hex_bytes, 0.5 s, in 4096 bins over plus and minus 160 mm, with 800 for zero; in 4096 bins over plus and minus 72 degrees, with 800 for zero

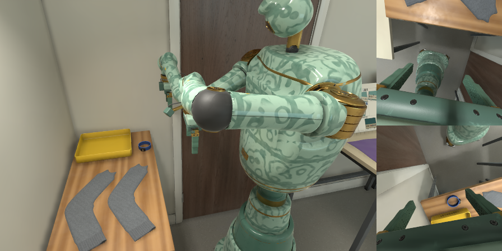R -95 478 1111, 0 100 0, 16 0 -99, 110. L 14 465 740, 0 100 0, -16 0 99, 110. Base. Camera 696, 0 48 88, 100 0 0

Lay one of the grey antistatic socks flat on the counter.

800800800800800800000800800800800800800000AF77CB828
